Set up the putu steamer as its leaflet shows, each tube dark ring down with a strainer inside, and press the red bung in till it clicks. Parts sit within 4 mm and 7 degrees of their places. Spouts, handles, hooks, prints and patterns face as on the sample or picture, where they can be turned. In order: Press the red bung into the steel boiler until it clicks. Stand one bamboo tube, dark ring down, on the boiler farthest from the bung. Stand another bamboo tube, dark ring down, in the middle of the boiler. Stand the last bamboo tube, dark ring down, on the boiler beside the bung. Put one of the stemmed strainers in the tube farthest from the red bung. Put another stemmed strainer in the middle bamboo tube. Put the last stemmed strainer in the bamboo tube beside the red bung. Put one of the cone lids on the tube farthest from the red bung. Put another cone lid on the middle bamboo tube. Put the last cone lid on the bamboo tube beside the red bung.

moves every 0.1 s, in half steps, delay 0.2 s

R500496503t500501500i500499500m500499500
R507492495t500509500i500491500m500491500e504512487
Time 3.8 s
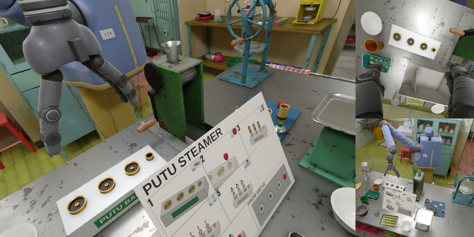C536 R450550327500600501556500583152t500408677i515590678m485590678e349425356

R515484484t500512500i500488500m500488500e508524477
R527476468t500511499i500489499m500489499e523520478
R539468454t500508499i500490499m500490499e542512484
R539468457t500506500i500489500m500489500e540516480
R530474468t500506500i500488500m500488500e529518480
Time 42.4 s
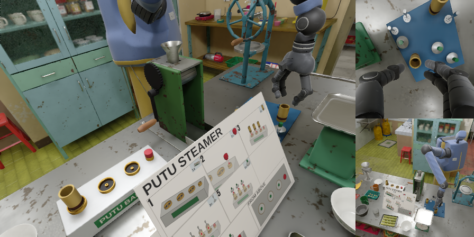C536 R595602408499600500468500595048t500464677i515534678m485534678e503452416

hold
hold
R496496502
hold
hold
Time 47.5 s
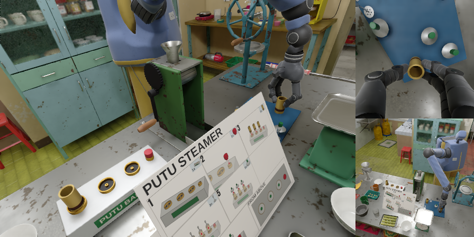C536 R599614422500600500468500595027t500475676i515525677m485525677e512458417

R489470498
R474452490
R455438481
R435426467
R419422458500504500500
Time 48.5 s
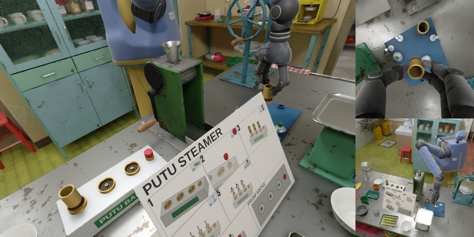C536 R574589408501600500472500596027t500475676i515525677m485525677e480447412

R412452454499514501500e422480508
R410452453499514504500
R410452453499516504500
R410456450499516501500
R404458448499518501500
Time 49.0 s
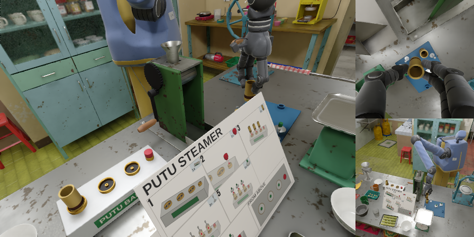C536 R552577396501600500484500599027t500475676i515525677m485525677e454443412

R399458445500518503500
R397458444500520503500e430482526
R394458441499520501500
R390458440497520503500
R390462440497522503500
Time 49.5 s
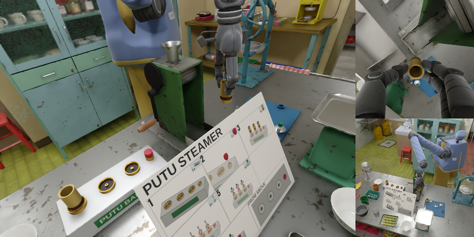C536 R523566379502600501502499600027t500475676i515525677m485525677e425439418

R390468437500522503500
R390474437500520503500
R388480438499520501500
R387486440499520501500
R386494441499518501500
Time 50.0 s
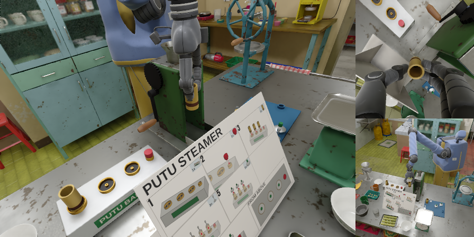C536 R495559361501600501521499598027t500475676i515525677m485525677e409436426

R386504441499518501500
R387518443499516501500
R389528444499516501500
R393540448499514501500
R399550451497512503500
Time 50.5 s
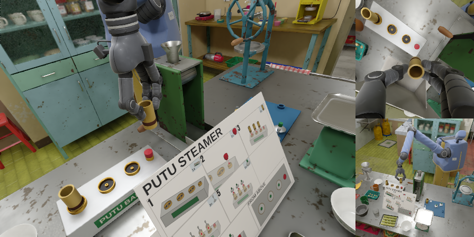C536 R465563345501600501537499593027t500475676i515525677m485525677e399438430

R403562452497510503500
R410574456499506501500
R425580464499504501500e507538469
R442580471e513536468
R460564482
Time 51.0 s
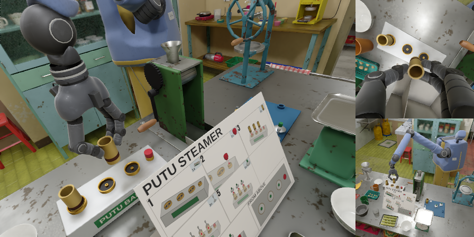C536 R440581332501600501544498590027t500475676i515525677m485525677e395447425

R478546491
R490524496
R496508502
hold
hold
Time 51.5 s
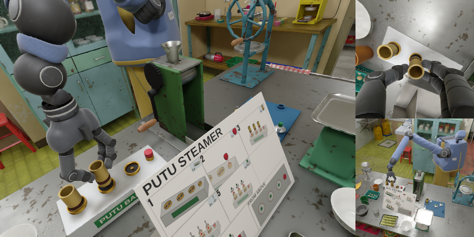C536 R434592329500600500544499590027t500475676i515525677m485525677e395452422

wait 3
R501498501
hold
hold
R501496501
R500500503
R497504503
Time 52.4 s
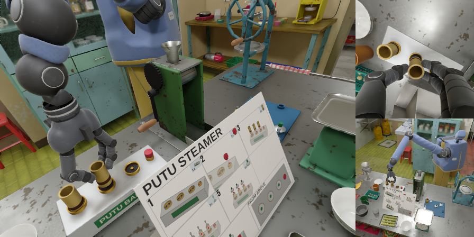C536 R434592329500600500544500590027t500475676i515525677m485525677e395452422

R497508503
R499508504
R499508504
R500508503
R500508503
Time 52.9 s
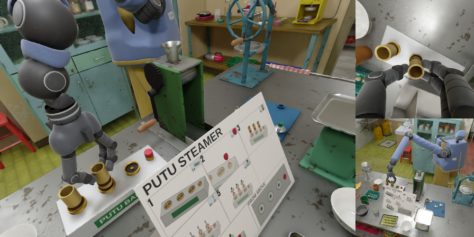C536 R434595329500600500544500590027t500475676i515525677m485525677e395453421

R500508503
R500508503
R500506503
R499504501
R499502501
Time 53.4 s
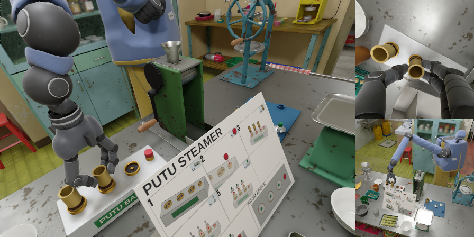C536 R434598329500600500544500590027t500475676i515525677m485525677e395455420

R500496503
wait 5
Rt500507498
Rt500503499i500497499m500497499
Rt500499500i500501500m500501500
Rt500498500i500502500m500502500
Rt500497500i500503500m500503500
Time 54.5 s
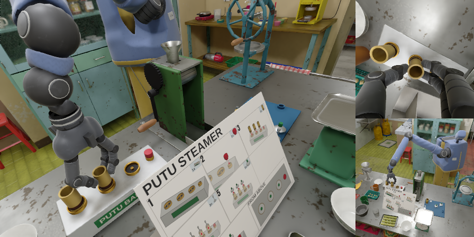C536 R434598329500600500544500590030t500473676i515526677m485526678e395455420

Rt500496500i500504500m500504500
hold
Rt500497500m500503500
Rt500498500i500502500
R500488503t500495500i500505500m500505500
R500472503
R503448503
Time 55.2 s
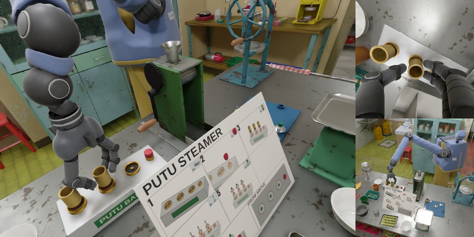C536 R434598329500600500544500590040t500468676i515531678m485530678e395454421

R507426504
R537420513500498500500
R575428522
R607450531500496500500
R620474534500494500500
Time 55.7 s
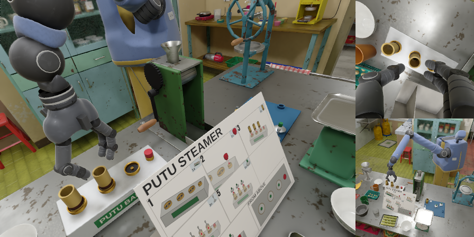C536 R440582330500600500543500590048t500464676i515535678m485534678e398446425

R626488540501494499500
R626490543501492499500
R624486548500492500500
R621486554500490500500
R620486556501490499500
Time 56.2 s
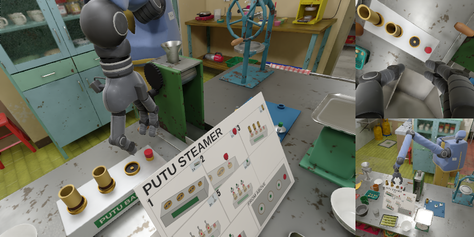C536 R471577340500600500538500592048t500464676i515535678m485534678e407444421

R617488559501490499500
R615488564501490499500
R612488570501490499500
R605486578501490499500
R601486585501490499500
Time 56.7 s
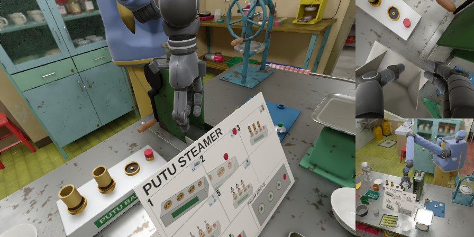C536 R500574355499600499531501595048t500464676i515535678m485534678e417446417

R596486591501490499500
R591488597501490499500
R585488602501490499500
R581488604501492499500e550500489
R578500601501492499500e559502489
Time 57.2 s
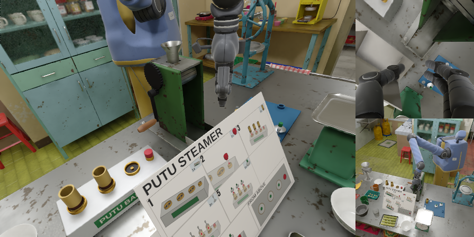C536 R529571380499600499521501598048t500464676i515535678m485535678e432447412

R575520596501492499500e564510483
R557560574501494499500e560532473
R535598548501496499500e552554464
R518616525e539568460
R508608512e530566465
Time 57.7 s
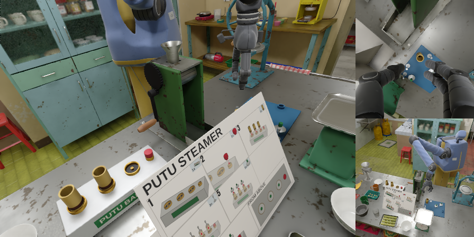C536 R547579403499600499514501599048t500464676i515535678m485535678e449450408

R500584506e520554472
R497554503
R497526503
R497508503
hold
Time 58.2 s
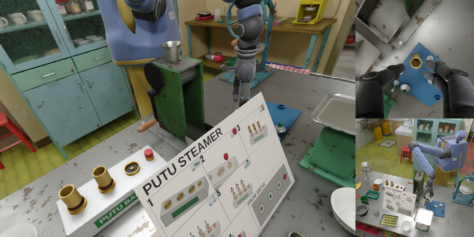C536 R549602406499600500514500599048t500464676i515535678m485535678e455461402

hold
R499498501
hold
hold
R497496503
hold
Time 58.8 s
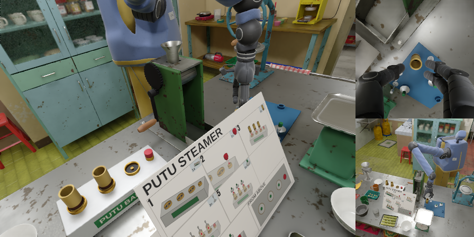C536 R549603406500600500514500599048t500464676i515535678m485535678e455461402

hold
R497512503
R497528503501500499500
R497540503
R497540503t500503500i500497500m500497500
R499532504t500511500i500489500m500489500
